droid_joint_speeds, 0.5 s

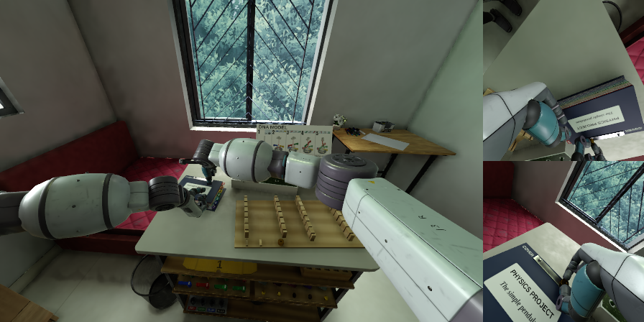R joints 112 9 -91 73 47 -70 72, 887 155 53, 0 1 -100, 100 2 0, 2, tips 24 43 132, 26 76 135, 9 54 86. L joints 112 57 -99 119 -134 47 73, 763 166 76, 94 -25 -25, 30 19 94, 1, tips 22 -43 153, 24 -74 156, 9 -54 93. Torso joints 380. Base. Head 0 32. Camera 241 -1 572, 85 0 -53, 0 -100 0

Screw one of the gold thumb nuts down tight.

[-0.03, -0.47, 0.06, -0.62, 0.01, -0.92, 1.23, 1.00, -0.005, -0.028, 0.014, -0.006, 0.030, 0.017, 0.000, 0.000, -0.001, -0.01, 0.00, 0.00, 0.00, -0.01, 0.00, 0.00, 0.94, 0.000, 0.000, 0.000, 0.001, 0.003, -0.001, 0.000, 0.000, 0.000, 0.003, 0.000, 0.000, 0.000, 0.00, 0.00]
